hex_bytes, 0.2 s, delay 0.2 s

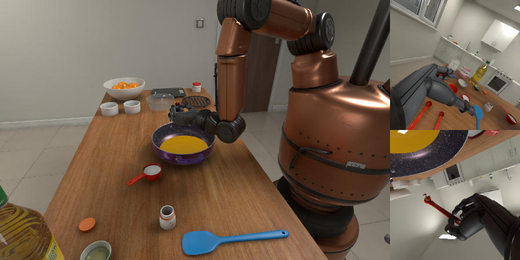R -57 284 667, -37 -25 89, -91 28 -31, 4, tips 14 26 91, 16 48 92, 5 37 56, -8 35 50. L 270 291 152, -79 18 59, 60 0 80, 81, tips 13 10 103, 18 -89 104, 3 -89 105, -11 -90 102. Camera 501, 1 49 87, 100 -2 0

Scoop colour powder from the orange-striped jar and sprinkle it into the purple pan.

80F8017DF82A75F7F6FF080C800803800800800800800800800800800800800800800800800000800800800800800800800800800800800800
